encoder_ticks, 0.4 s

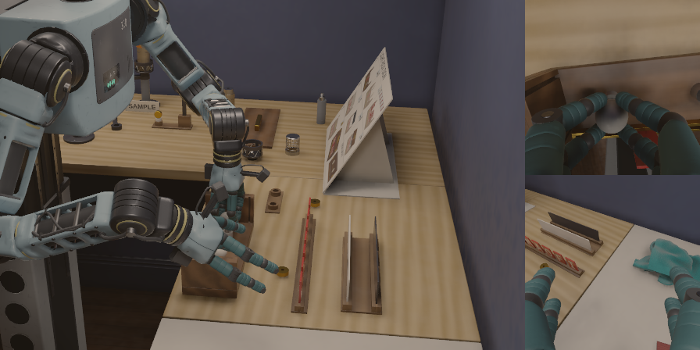R joints -18 28 29 124 72 -71 51, 451 -323 227, 67 47 -57, 57 -82 0, 112, tips 19 -66 131, 19 66 131, -19 66 131, -19 -66 131. L joints 26 27 -62 116 36 -102 156, 324 66 71, 0 1 -100, -3 -100 -1, 7, tips 19 10 130, 19 -13 130, -19 -14 130, -19 12 130. Torso joints 789. Base. Camera 669 -1361 895, -17 88 -44, 98 19 1
1838,2370,2384,3458,2863,1238,2630,112,19,-66,131,19,66,131,-19,66,131,-19,-66,131,2342,2359,1340,3364,2459,890,3824,7,19,10,130,19,-13,130,-19,-14,130,-19,12,130,789,0,0,2048

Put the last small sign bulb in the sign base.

1838,2370,2384,3458,2864,1238,2629,112,19,-66,131,19,66,131,-19,66,131,-19,-66,131,2339,2358,1338,3358,2455,896,3822,0,19,6,129,19,-6,127,-19,-7,127,-19,5,127,789,0,0,2048
